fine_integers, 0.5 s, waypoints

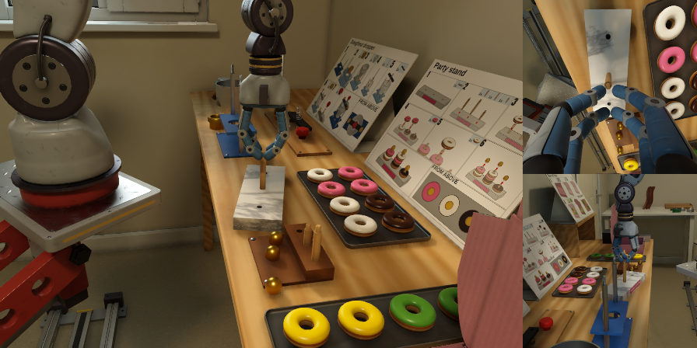R 569 -213 121, 0 -1 -100, 57 -82 1, 8, tips 18 -12 147, 18 11 146, -18 8 145, -18 -8 145. Base. Camera -20 -662 402, 72 56 -41, 62 -79 2
56943,-21331,12108,29942,9296,-42,757,1842,-1236,14654,1842,1122,14643,-1842,830,14539,-1842,-766,14525,0,0,0

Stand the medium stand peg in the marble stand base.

46069,-37773,12356,30025,9182,66,1572,1842,-1502,14655,1842,1552,14642,-1842,1583,14646,-1842,-1573,14620,-16,-21,1
